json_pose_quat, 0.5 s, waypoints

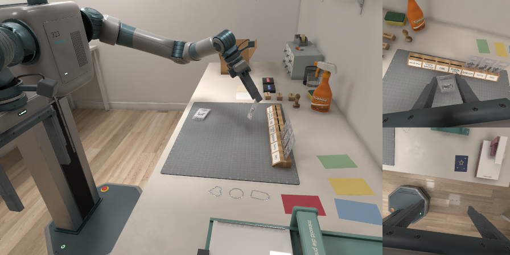R 366 -507 242, 0 0 -100, 0 -100 0, 128. L 794 176 143, 51 -4 -86, 28 -94 21, 53. Base. Camera 773 -828 564, -22 84 -49, 97 22 -7
{"right": {"position": [0.366, -0.507, 0.242], "rotation": [0.001, -1.000, 0.000, 0.001], "gripper": 0.128}, "left": {"position": [0.794, 0.176, 0.143], "rotation": [0.065, 0.950, 0.166, 0.256], "gripper": 0.053}, "base": [0.000, 0.000, 0.000]}

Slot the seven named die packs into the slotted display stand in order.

{"right": {"position": [0.366, -0.507, 0.241]}, "left": {"position": [0.893, 0.131, 0.132], "rotation": [0.023, 0.921, 0.025, 0.388], "gripper": 0.047}, "base": [0.000, 0.000, 0.001]}
